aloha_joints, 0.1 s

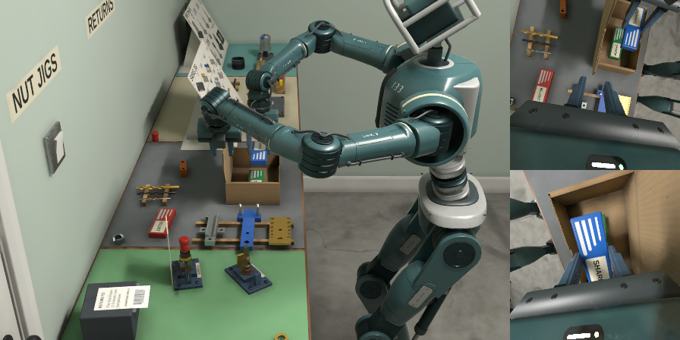R joints 103 23 -109 86 -71 70 -37, 500 -59 120, -2 16 -99, 100 8 -1, 47. L joints 93 38 -82 73 113 -80 -50, 571 148 215, 5 -50 -86, -100 -9 0, 32. Torso joints 416. Base. Camera 265 1689 985, 13 -88 -47, -99 -13 -2
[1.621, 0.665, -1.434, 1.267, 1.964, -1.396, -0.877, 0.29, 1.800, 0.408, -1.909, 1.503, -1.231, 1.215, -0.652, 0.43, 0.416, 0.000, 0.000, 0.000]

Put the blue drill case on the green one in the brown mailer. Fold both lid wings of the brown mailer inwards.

[1.607, 0.660, -1.436, 1.253, 1.954, -1.387, -0.891, 0.29, 1.801, 0.409, -1.909, 1.503, -1.231, 1.216, -0.653, 0.35, 0.416, 0.000, 0.000, 0.000]
